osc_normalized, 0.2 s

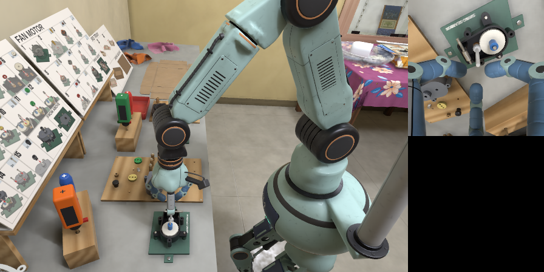R 386 84 107, 1 1 -100, 82 58 2, 26, tips 0 -21 133, 18 10 133, -18 11 133. Base. Camera 357 527 671, -9 -80 -60, -100 5 8

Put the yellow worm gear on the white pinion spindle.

[0.058, -0.074, 0.020, 0.000, -0.001, -0.209, 0.50, 0.000, 0.000, 0.000, 0.000, 0.000, 0.000, 0.000, 0.000, 0.000, 0.000, 0.000, 0.000]
